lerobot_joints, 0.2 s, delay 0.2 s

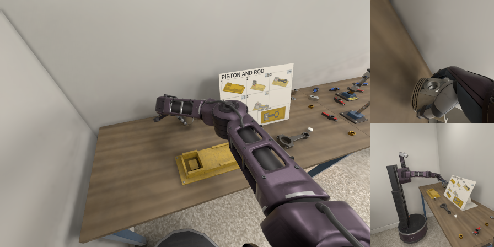R joints 82 6 -105 57 44 -81 58, 642 -76 70, -6 -53 -85, 100 -9 -1, 67, tips 14 1 105, 20 79 105, 5 81 105, -8 34 48, -18 34 44. Torso joints 643. Base. Camera 132 -12 565, 68 -9 -72, -13 -99 0
{"j1.pos": 82.2, "j2.pos": 5.6, "j3.pos": -104.5, "j4.pos": 57.0, "j5.pos": 43.9, "j6.pos": -80.5, "j7.pos": 58.1, "grip.pos": 83, "thumb_x.pos": 13.6, "thumb_y.pos": 0.8, "thumb_z.pos": 104.6, "index_x.pos": 20.3, "index_y.pos": 79.5, "index_z.pos": 105.2, "middle_x.pos": 5.4, "middle_y.pos": 81.3, "middle_z.pos": 105.0, "ring_x.pos": -8.2, "ring_y.pos": 33.9, "ring_z.pos": 47.9, "little_x.pos": -18.1, "little_y.pos": 33.9, "little_z.pos": 43.7, "t1.pos": 642.8, "forward.pos": 0.0, "left.pos": 0.0, "turn_left.pos": 0.0}

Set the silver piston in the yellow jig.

{"j1.pos": 92.6, "j2.pos": 21.4, "j3.pos": -105.5, "j4.pos": 84.0, "j5.pos": 54.9, "j6.pos": -75.1, "j7.pos": 69.2, "grip.pos": 65, "thumb_x.pos": 14.8, "thumb_y.pos": 42.7, "thumb_z.pos": 96.5, "index_x.pos": 18.3, "index_y.pos": 56.8, "index_z.pos": 104.3, "middle_x.pos": 5.2, "middle_y.pos": 59.6, "middle_z.pos": 102.1, "ring_x.pos": -8.2, "ring_y.pos": 34.5, "ring_z.pos": 47.2, "little_x.pos": -18.1, "little_y.pos": 34.9, "little_z.pos": 42.7, "t1.pos": 639.7, "forward.pos": -0.2, "left.pos": -0.1, "turn_left.pos": 0.0}
